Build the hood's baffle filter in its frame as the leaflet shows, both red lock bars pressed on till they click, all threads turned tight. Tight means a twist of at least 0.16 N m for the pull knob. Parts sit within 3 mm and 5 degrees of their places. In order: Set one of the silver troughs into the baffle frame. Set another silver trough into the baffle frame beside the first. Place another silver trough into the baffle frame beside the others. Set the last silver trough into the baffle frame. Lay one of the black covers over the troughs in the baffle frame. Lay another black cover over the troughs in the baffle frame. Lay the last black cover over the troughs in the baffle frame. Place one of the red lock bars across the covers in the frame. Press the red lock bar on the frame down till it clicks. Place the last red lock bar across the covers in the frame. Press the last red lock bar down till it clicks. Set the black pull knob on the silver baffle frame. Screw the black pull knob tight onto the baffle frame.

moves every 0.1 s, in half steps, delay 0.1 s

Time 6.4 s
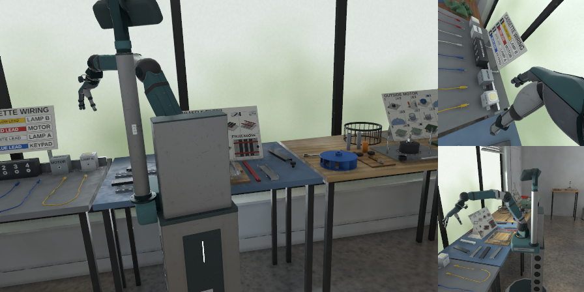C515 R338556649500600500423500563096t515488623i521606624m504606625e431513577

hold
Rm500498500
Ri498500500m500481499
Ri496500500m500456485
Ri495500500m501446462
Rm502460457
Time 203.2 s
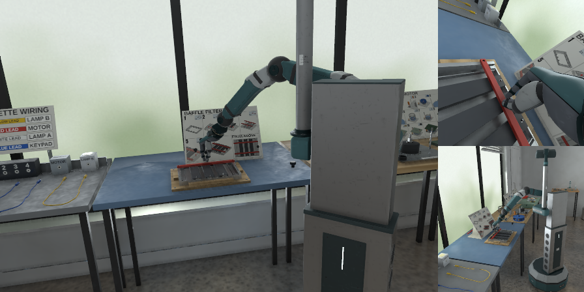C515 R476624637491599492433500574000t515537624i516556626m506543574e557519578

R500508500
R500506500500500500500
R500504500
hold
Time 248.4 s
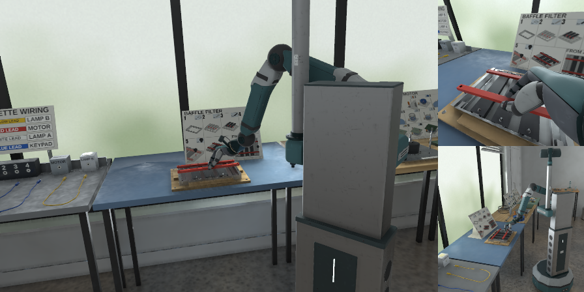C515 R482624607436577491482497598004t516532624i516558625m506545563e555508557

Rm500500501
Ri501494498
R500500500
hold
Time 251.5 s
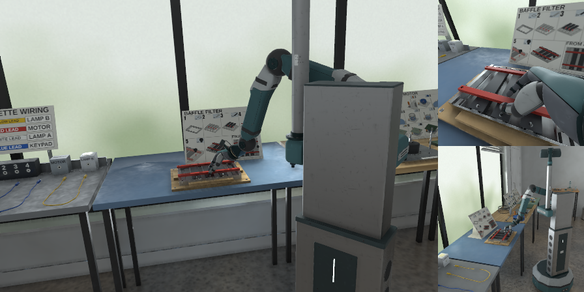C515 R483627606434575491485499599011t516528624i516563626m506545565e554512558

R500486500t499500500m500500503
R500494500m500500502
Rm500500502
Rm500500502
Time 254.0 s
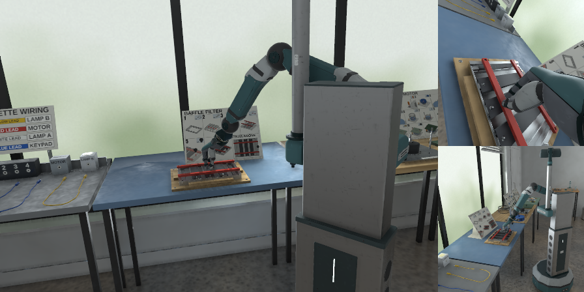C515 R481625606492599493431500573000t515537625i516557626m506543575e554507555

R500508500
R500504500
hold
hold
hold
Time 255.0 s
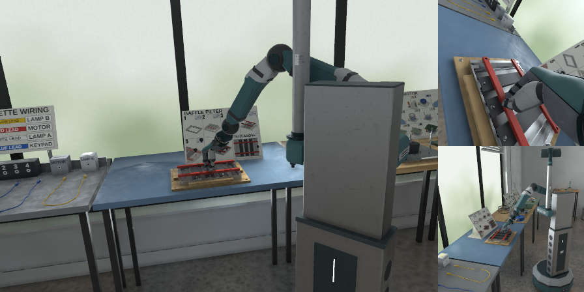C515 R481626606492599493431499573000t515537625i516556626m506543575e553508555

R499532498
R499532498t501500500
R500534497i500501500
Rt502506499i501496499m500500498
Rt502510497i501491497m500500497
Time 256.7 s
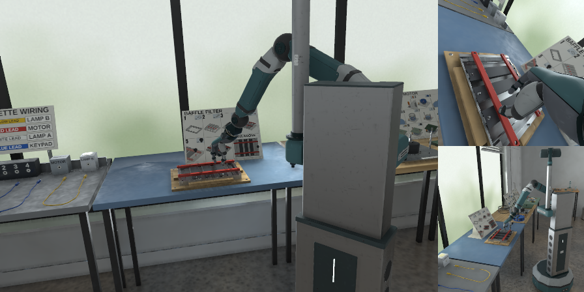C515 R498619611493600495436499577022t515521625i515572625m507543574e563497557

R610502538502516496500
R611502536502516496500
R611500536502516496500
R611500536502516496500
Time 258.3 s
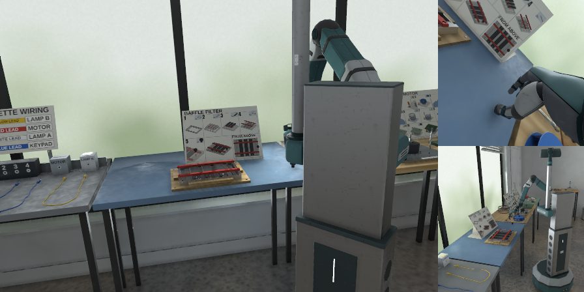C515 R580621637499600500478500598022t515521625i515572625m507543574e599490572

hold
hold
hold
R501500502
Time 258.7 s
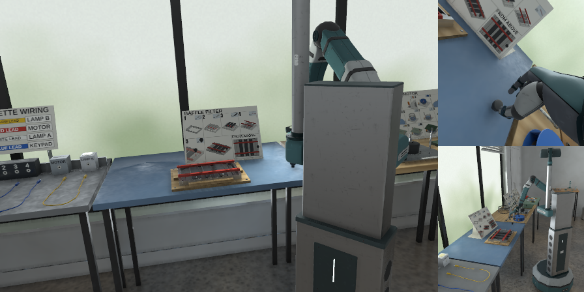C515 R582623637500600500479500598022t515521625i515572625m507543574e600491572

R501500502500500500500
R503508500t500494500i500507500
R504522499501502502500
R504536499
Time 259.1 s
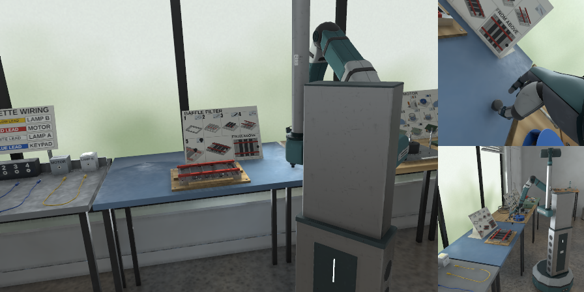C515 R582625638500600500479500598029t515517625i515577625m507543574e600492574

R504542499i500502500
R503540497500500500500
R502536499
R500528500
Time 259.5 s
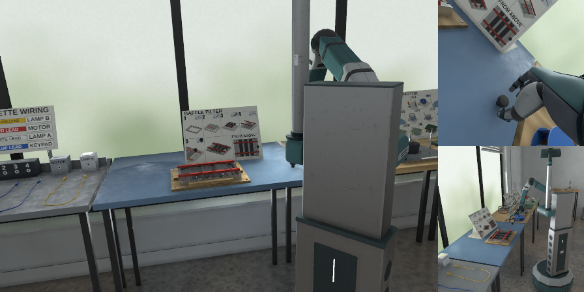C515 R583633637500600500480500598031t515515625i515579625m507543574e599498578

hold
hold
hold
hold
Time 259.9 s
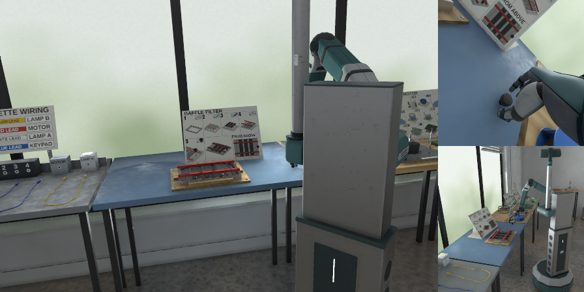C515 R583634638500600500480500598031t515515625i515579625m507543574e599500579

Rt501506500i500495500
hold
Ri500495500
Rt500505500i500496500
Rt500504500i500496500
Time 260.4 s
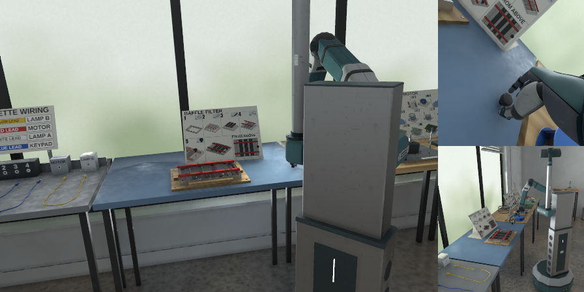C515 R583634638500600500480500598024t515520625i515574625m507543574e599500579

Rt500504500i500496500
Rt500505500i500496500
Rt500505500i500496500
Rt500505500i500496500
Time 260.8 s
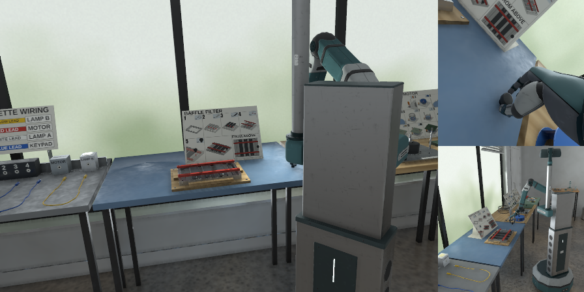C515 R583634638500600500480500598015t516526625i515569625m507543574e599500579

Rt500501500i499500500
Rt500504499i501496499
Rt500508497i501492498m500500497
Rt500511497i501490498
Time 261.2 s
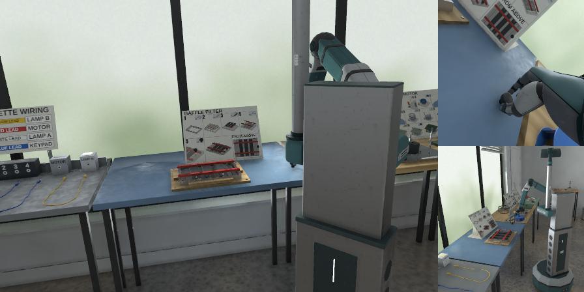C515 R583634638500600500480500598013t516528625i515568625m507543574e599500579

Rm500500497
R500490500i501490498m500500497
R502470499m500500497
R500444500m500500497
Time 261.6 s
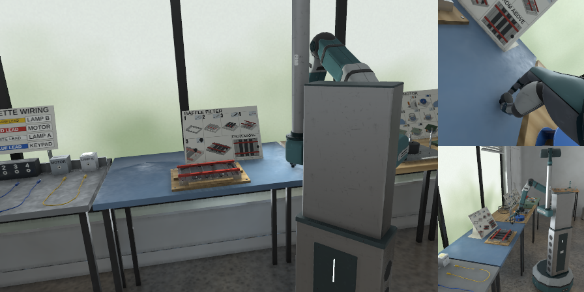C515 R583633638500600500480500598012t515529624i515567625m507543570e599498577

R499424498
R482420497500496500500m500500497
R451430493500490500500
R422452489500484500500m500500497
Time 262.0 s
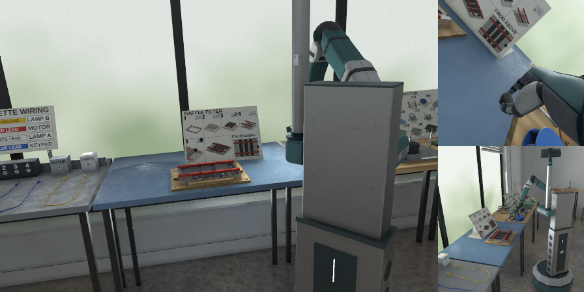C515 R582620637500600501479499598012t515529624i515567625m507543567e600489571

R403476485499480498500
R395492484499478498500
R392500484500478500500m500501499
R392500484501480502500
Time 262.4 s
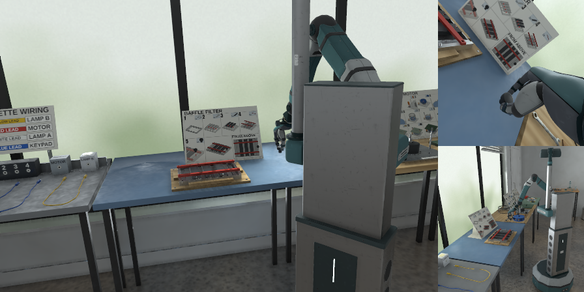C515 R561614635500600500464500593012t515529624i515567625m507543564e590486566

R391500482500480500500
R391500480498480501500
R391500482500480500500
R391498482501482502500
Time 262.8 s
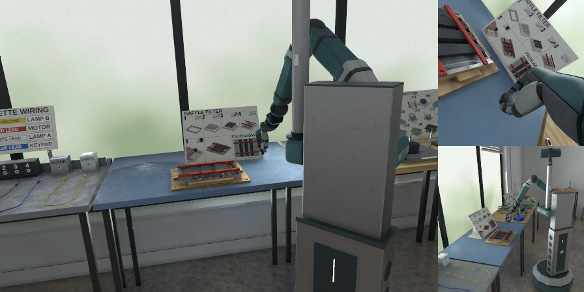C515 R540614631500600500451500587012t515529624i515567625m507544563e581490564

R393498481501482502500
R398502482501482502500
R407510483500484500500
R428518486500490500500
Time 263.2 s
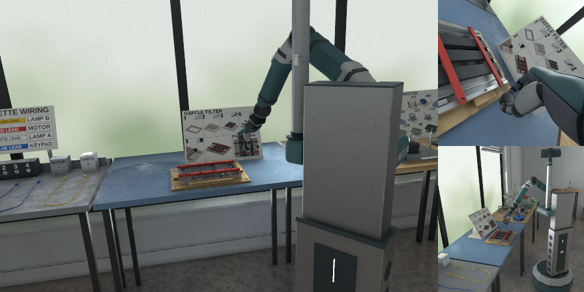C515 R522614629500600500441500581012t515529624i515567625m507544563e574493563

R460528491498494501500
R485526497
R496514498501500502500
hold
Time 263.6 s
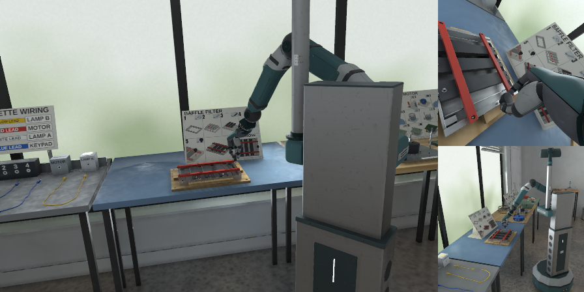C515 R512619628500600500437500578012t515529624i515567625m507544563e568499564

hold
hold
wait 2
R502504499
R502508499
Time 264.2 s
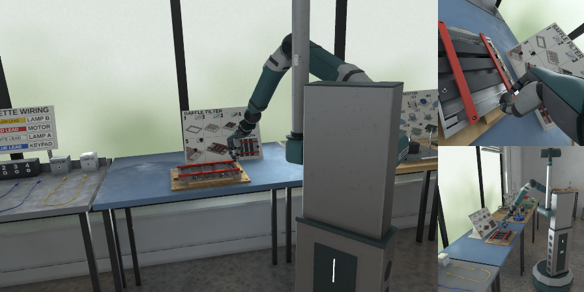C515 R511620627500600500437500578012t515529624i515567625m507544563e568499564

R502512499
R502512499
R500512497
R500510497
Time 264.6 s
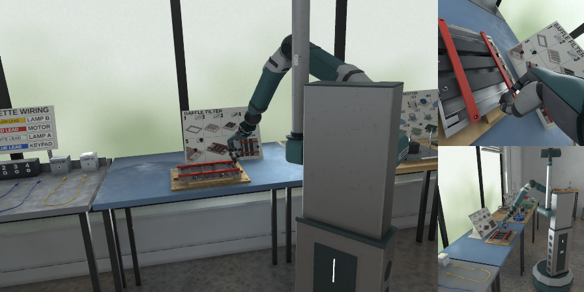C515 R512622627500600500437500578012t515529624i515567625m507544563e568500564

R500510500
R500510500
hold
R500502500
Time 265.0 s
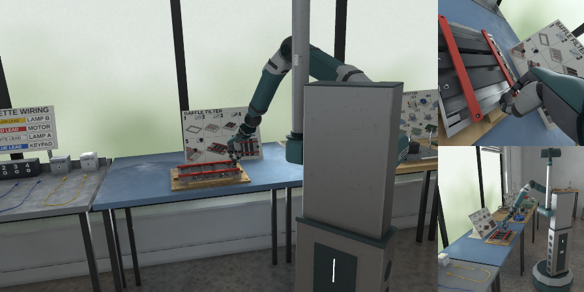C515 R512624627500600500437500578013t515528624i515567625m507544563e567502565

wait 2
Rt500508498i501493498
Rt500503499i500498499
Rt500499500i500501500
Rt500497500i500503500
Rt500495500i500505500
Rt500482500i500517500m500499505
Ri500515500m500499507
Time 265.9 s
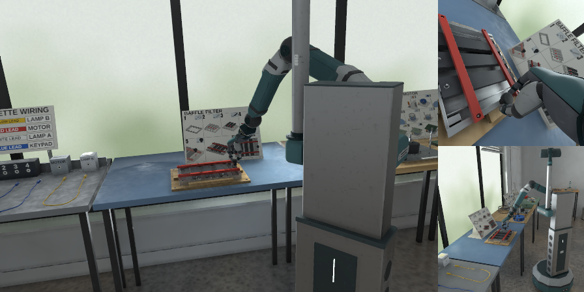C515 R512624627500600500437500578020t515523624i515572625m507544563e567502565

Rt500489500m500499507
Rm499500506
hold
hold
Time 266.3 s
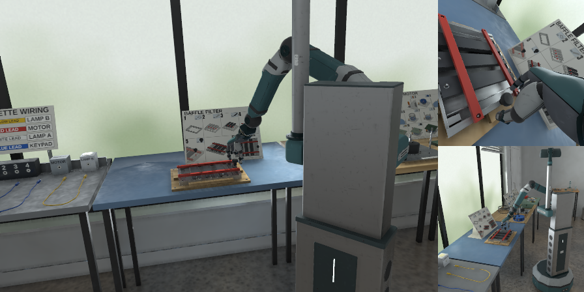C515 R512624627500600500437500578040t515509625i515585625m506543572e567502565

hold
R521500491500502500500
R541500480m500500501
R539500479500502500500
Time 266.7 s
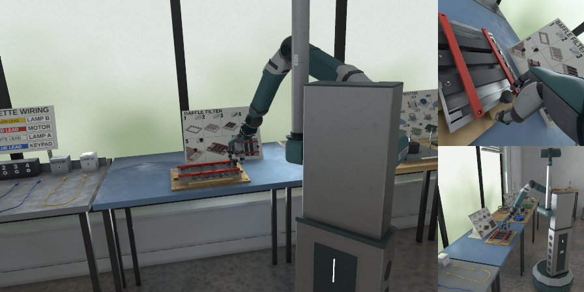C515 R515624625500600500438500578040t515509625i515585625m506543574e568500565

R527500483500502500500
R520502489i501498501
R517502489i501495501
R513500487i501494501
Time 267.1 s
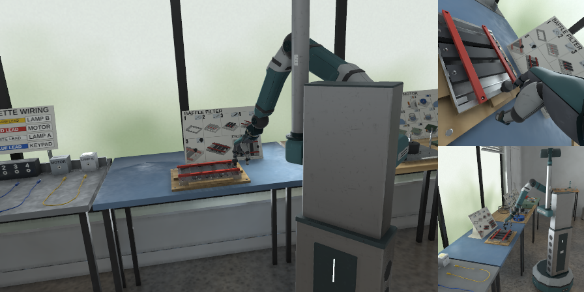C515 R520624623500600501439499579043t515509625i514589625m506543574e570498564

R506500485i501493500
R501500482i502493500
R495502481500498500500i502493500
R489500480500496500500
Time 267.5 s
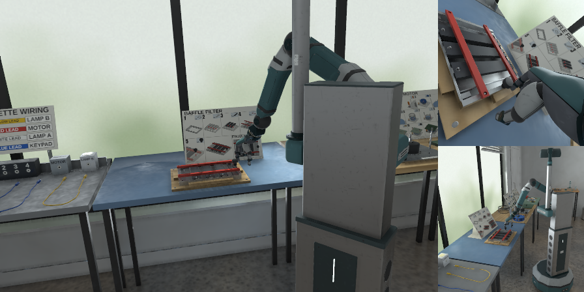C515 R521624620499600500439499579040t515509625i513585625m506543574e570497563

R482500478499494498500i503495500
R478502479499494498500i504498500
R472502484500494500500i504502501
R471502490500494500500i503507501
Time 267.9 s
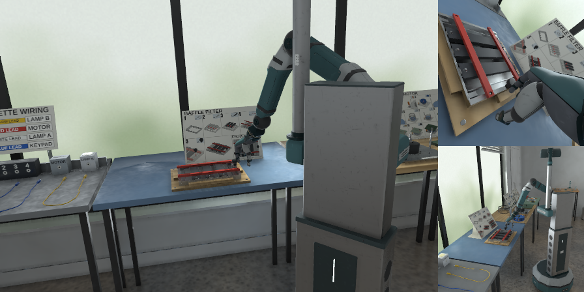C515 R519624617499600500437499578035t515509625i516574625m506543574e569496562

R475502497i502511501
R477502503500496500500i501513501
R481502508i500513500
R486500511i500512500
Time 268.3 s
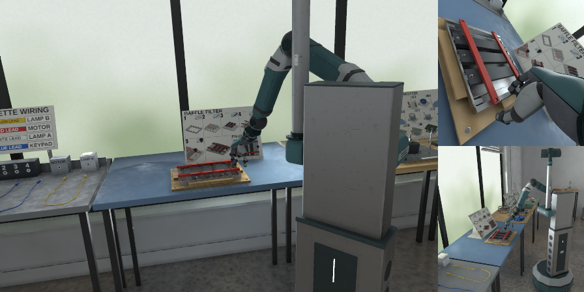C515 R515625617499600500435499576039t515509625i518582626m506543574e567498562

R493500513i499509499
R500500516500502500500
R504500517i498501500
R508500517500504500500i498498500
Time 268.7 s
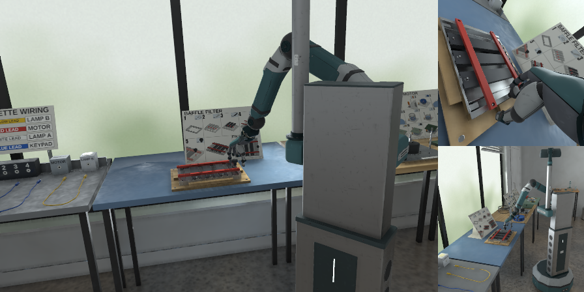C515 R514625619500600500436499577044t515509625i518591625m506543574e567498562

R513500516i497496500
R518500513500504500500i497494500
R522500511500504500500i497493500
R523500507500504500500i497491500
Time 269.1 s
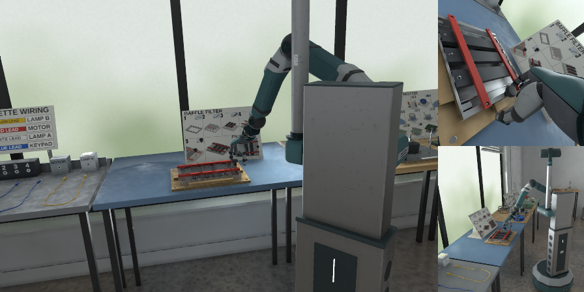C515 R516625623500600501437499578044t515509625i515592625m506543574e569499564

R522500502500504500500i498490500
R519500498i500490500
R515500493i501491501
R511500488
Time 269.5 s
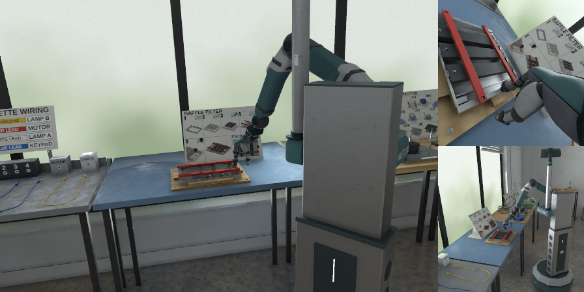C515 R520625623499600501439499579040t515509625i513584625m506543574e570498564

R507502484i502494500
R501502482499498498500i502496500
R495500481
R489500480500496500500i503499500
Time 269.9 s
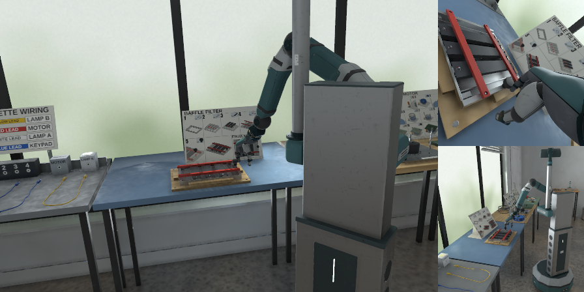C515 R521625621500600500439500579038t515509625i513581625m506543574e570497564

R484500480i503500500
R478500482500494500500i503502501
R473500486i503505501
R472500491500494500500i503509501
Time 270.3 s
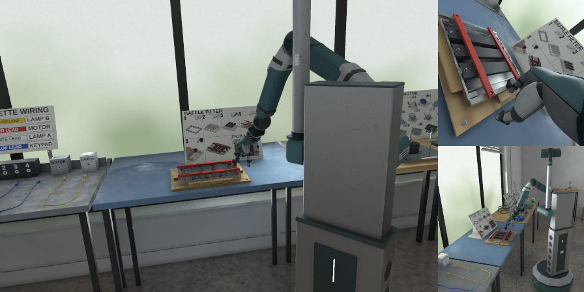C515 R519625617499600500437499578035t515509625i515574625m506543574e569497562

R475502497i502512501
R478502502499496498500i501514500
R482502507i500514500
R487500513i500514499
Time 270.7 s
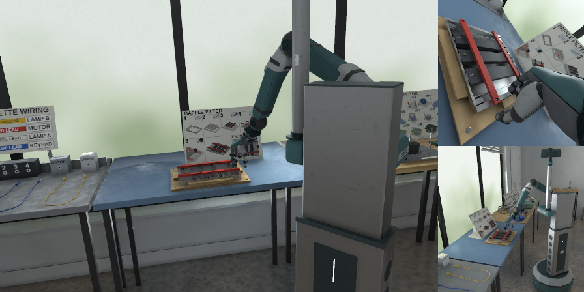C515 R515625617500600500435500576039t515509625i518582626m506543574e567498562

R494500515
R500500516501502502500i499506499
R504500517i498501500
R508500517500504500500i498498500
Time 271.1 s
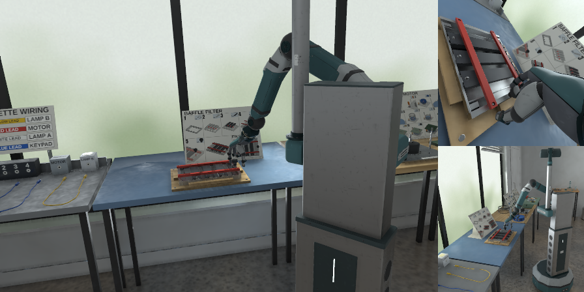C515 R514625620500600500436499577044t515509625i518593625m506543574e567499563

R513500516i497496500
R518500513500504500500i497494500
R522500511500504500500i497492500
R522500505500504500500i497490501
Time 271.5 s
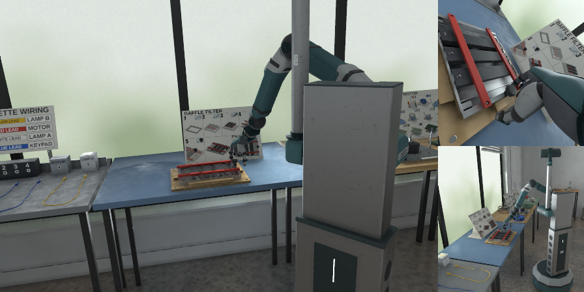C515 R517625623500600500438500578044t515509625i515592625m506543574e568499564

R521500501i499489501
R517500496500502500500i500490501
R515500493i501491500
R511500488i502492500
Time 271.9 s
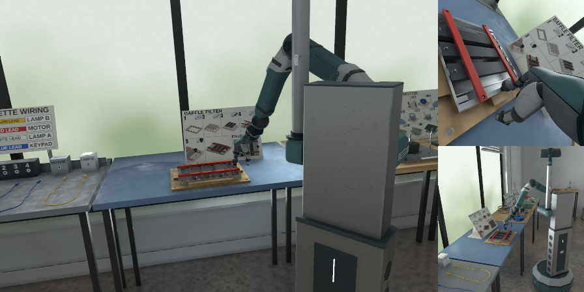C515 R520625623500600500439499579041t515509625i513585625m506543574e570498564

R507500484
R502500483
R495500481500498500500i502498500
R489500480500496500500
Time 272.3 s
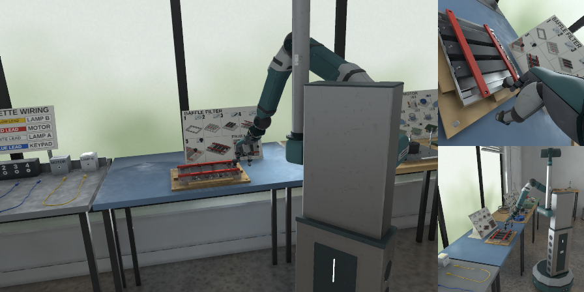C515 R521625620499600500439499579038t515509625i513581625m506543574e570497564

R487500480499494498500i503500500
R486500486i503502501
Ri504505501
R489502496i503508501
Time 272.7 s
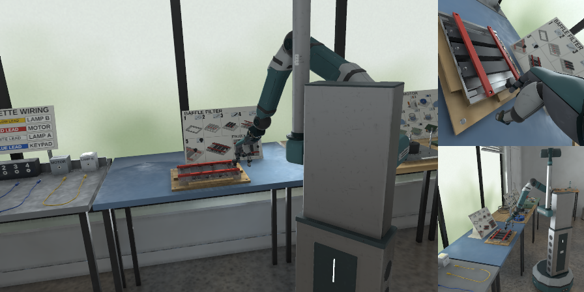C515 R521625618500600500438500578035t515509625i515575625m506543574e570496563

R490502498500498500500i502510500
Ri502512500
Ri501514500
R490502500i501515500
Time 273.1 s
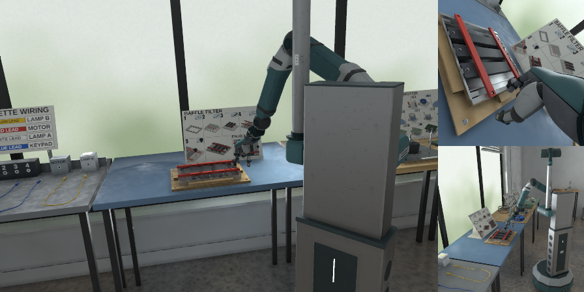C515 R520625617499600500438500578036t515509625i516576625m506543574e569496562

R486502498500496500500i501516500
R483502498i500517499
R482502499i500518499
R481502502500498500500i499518498
